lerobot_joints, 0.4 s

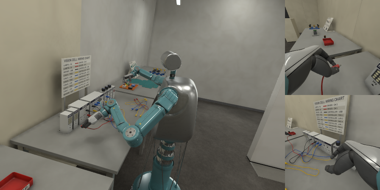R joints 62 64 -35 66 116 -82 -10, 516 -400 233, -23 63 -75, 94 34 0, 16, tips 15 25 124, 15 69 125, 6 43 74. L joints 40 45 -40 117 1 -106 136, 544 358 127, 67 0 -74, 0 -100 0, 1, tips 18 -35 124, 16 -57 125, 7 -46 63. Torso joints 298. Base. Camera 54 1220 694, 16 -94 -31, -97 -22 14
{"right_j1.pos": 62.3, "right_j2.pos": 64.4, "right_j3.pos": -34.9, "right_j4.pos": 66.4, "right_j5.pos": 116.5, "right_j6.pos": -82.4, "right_j7.pos": -10.3, "right_grip.pos": 16, "right_thumb_x.pos": 15.1, "right_thumb_y.pos": 25.2, "right_thumb_z.pos": 124.5, "right_index_x.pos": 15.1, "right_index_y.pos": 68.8, "right_index_z.pos": 125.2, "right_middle_x.pos": 5.9, "right_middle_y.pos": 43.0, "right_middle_z.pos": 73.9, "left_j1.pos": 39.7, "left_j2.pos": 44.9, "left_j3.pos": -39.7, "left_j4.pos": 116.6, "left_j5.pos": 0.6, "left_j6.pos": -105.7, "left_j7.pos": 136.2, "left_grip.pos": 1, "left_thumb_x.pos": 17.7, "left_thumb_y.pos": -35.2, "left_thumb_z.pos": 124.1, "left_index_x.pos": 16.3, "left_index_y.pos": -56.7, "left_index_z.pos": 124.6, "left_middle_x.pos": 6.8, "left_middle_y.pos": -45.5, "left_middle_z.pos": 62.9, "t1.pos": 298.0, "forward.pos": 0.0, "left.pos": 0.0, "turn_left.pos": 0.0}

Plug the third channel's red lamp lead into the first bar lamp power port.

{"right_j1.pos": 62.4, "right_j2.pos": 64.4, "right_j3.pos": -35.0, "right_j4.pos": 66.4, "right_j5.pos": 116.4, "right_j6.pos": -82.4, "right_j7.pos": -10.1, "right_grip.pos": 17, "right_thumb_x.pos": 14.9, "right_thumb_y.pos": 24.8, "right_thumb_z.pos": 124.2, "right_index_x.pos": 14.9, "right_index_y.pos": 68.3, "right_index_z.pos": 125.1, "right_middle_x.pos": 5.7, "right_middle_y.pos": 43.2, "right_middle_z.pos": 74.0, "left_j1.pos": 39.6, "left_j2.pos": 44.9, "left_j3.pos": -39.7, "left_j4.pos": 116.5, "left_j5.pos": 0.6, "left_j6.pos": -105.6, "left_j7.pos": 136.2, "left_grip.pos": 0, "left_thumb_x.pos": 17.8, "left_thumb_y.pos": -49.4, "left_thumb_z.pos": 119.5, "left_index_x.pos": 18.6, "left_index_y.pos": -43.1, "left_index_z.pos": 119.1, "left_middle_x.pos": 6.7, "left_middle_y.pos": -45.5, "left_middle_z.pos": 63.0, "t1.pos": 297.9, "forward.pos": 0.9, "left.pos": 9.8, "turn_left.pos": 0.0}
